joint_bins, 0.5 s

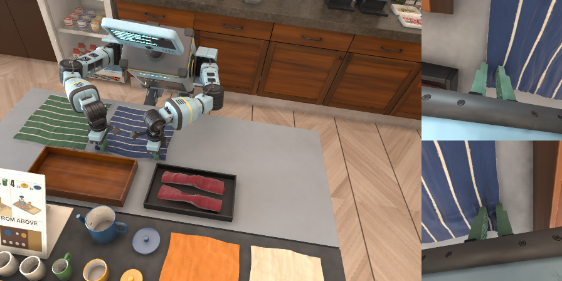R joints 146 17 -100 66 -76 90 -43, 663 -116 14, 1 0 -100, 100 1 1, 16. L joints 143 18 -95 65 101 -94 -43, 665 123 13, 0 0 -100, -100 -1 0, 16. Torso joints 161. Base. Camera 1462 383 1010, -68 -3 -73, -13 99 9

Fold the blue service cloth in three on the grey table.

129 131 129 136 128 127 132 17 128 131 129 137 127 129 133 1 128 128 128 128
